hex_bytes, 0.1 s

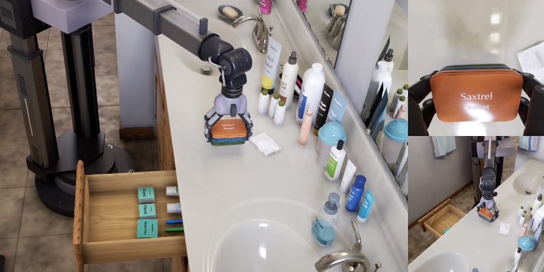R 125 1048 1244, 0 100 0, 99 0 14, 96, tips 19 -57 148, 18 55 147, -18 56 147, -18 -57 147. Camera 1921, 4 65 76, 100 -5 0

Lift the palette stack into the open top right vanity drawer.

7E27AA8018018018645BF800800800800800800800800800800800800
